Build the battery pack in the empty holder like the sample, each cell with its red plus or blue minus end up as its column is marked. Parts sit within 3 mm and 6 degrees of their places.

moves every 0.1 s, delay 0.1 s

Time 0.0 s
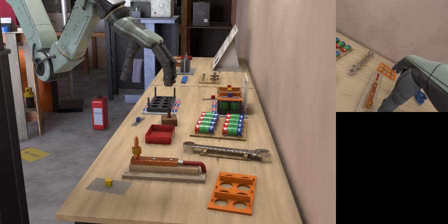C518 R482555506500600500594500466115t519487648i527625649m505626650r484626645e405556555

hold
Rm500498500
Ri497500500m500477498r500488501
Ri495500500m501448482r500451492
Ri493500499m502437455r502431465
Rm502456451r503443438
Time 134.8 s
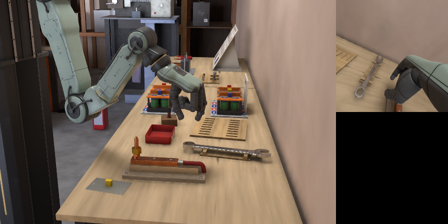C518 R510589519507600502592494462019t519530648i520583650m508552589r486548579e425593559

R469501451497499501500
R467503453497499501500
R464506456498499502500
R461509459499499502500
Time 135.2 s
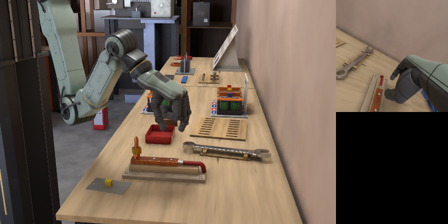C518 R495590498506600498593494464019t519530648i520583650m508552589r486548579e421593553

R458514465501498501500
R454519472504498500500
R451524482507498500500
R451529491508498500500
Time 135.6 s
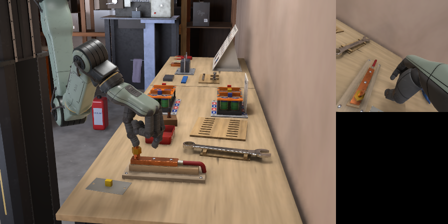C518 R475597484506600503594495467019t519530648i520583650m508552589r486548579e413593551

R456530497508498500500
R463528499508499501500
R475522500506499501500
R486516500
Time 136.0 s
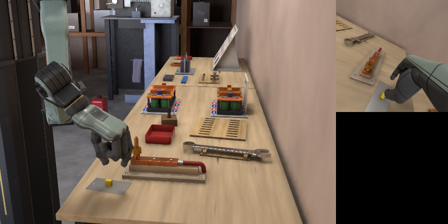C518 R457609483507599515595498469019t519530648i520583650m508552589r486548579e408594554

R494510500501500501500
R499505500
R500502500
hold
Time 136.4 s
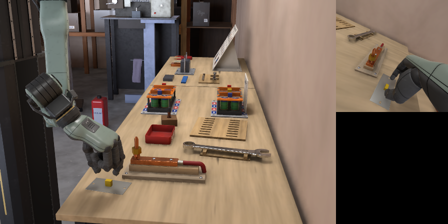C518 R455613483506598517595499469019t519530648i520583650m508552589r486548579e407594555

R500500500
hold
R500502501
R500510501500499500500
R501518501
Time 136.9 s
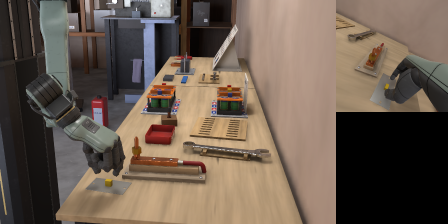C518 R455614484506598517595499469019t519530648i520583650m508552589r486548579e407595556

R501518502499499501500
R500514502
R500508501
hold
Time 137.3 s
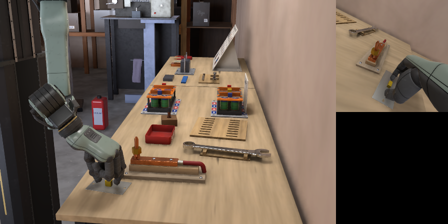C518 R455621484505599516596500471019t519530648i520583650m508552589r486548579e407595558

hold
hold
Rt500503500i500497500
Rt500504500i500495500
Rt500504500i500495500
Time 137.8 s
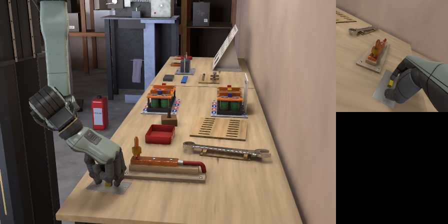C518 R455621484505599516596500471015t519532648i520580650m508552589r486548579e407595558

Rt500504500i500495500
Rt500503500i501495500
Rt500503500i501495500
Rt500503500i501495500
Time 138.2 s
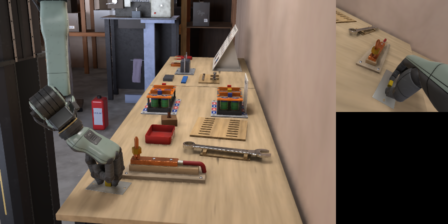C518 R455621484505599516596500471008t520536648i521575650m508552589r486548579e407595558

Rt500504500i500495500
Rt500504500i500497500
Rt500501500i500497499
Rt500506498i501492497m500500498r500501498
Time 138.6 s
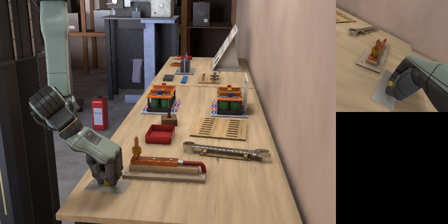C518 R455621484505599516596500471005t520538649i521572651m508552589r486548579e407595558

Rt501511497i502488496m500500496r500500496
Rt501512496i502488496
Rt501513496i502488496m500500496r500500497
R502496499m500500496r500500497
